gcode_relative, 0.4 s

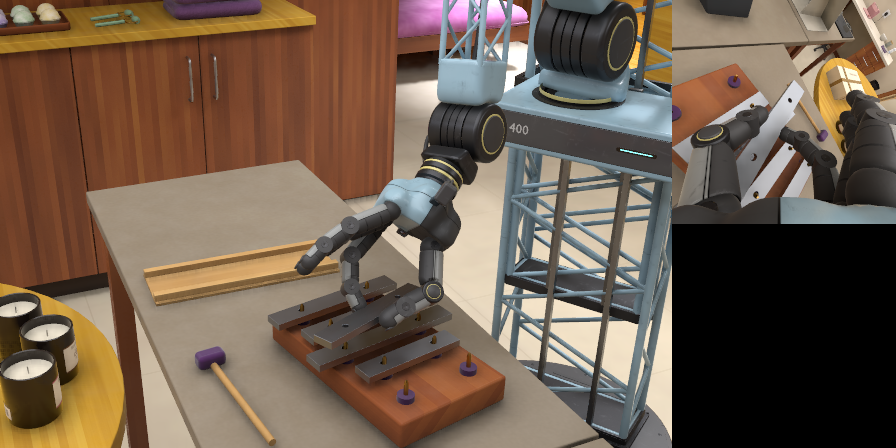R 735 -1 127, 82 -3 -57, 32 -80 50, 101, tips 0 -34 176, 30 90 178, 0 90 178, -30 3 173. Camera 1542 512 682, -74 -52 -43, -57 82 0

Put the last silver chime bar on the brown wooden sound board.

G91 G1 X6.2 Y69.7 Z-7.3 A-0.1 B0.0 C-8.3 S86.1
